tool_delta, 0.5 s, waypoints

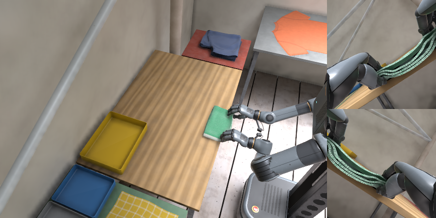R 412 1214 1015, -69 66 29, -61 -75 26, 7, tips 16 36 124, 25 59 126, 6 59 125, -13 54 121. L 345 1213 847, -70 66 28, 61 75 -24, 6, tips 17 -35 124, 24 -59 126, 6 -57 126, -13 -49 121. Base. Camera 1234, 0 75 66, 100 0 0

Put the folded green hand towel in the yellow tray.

R501690452517500499493t504531486i498481492m500490495r500496498 L502307451484500501494t504468485i498522491m500512494r501501500 B500500500
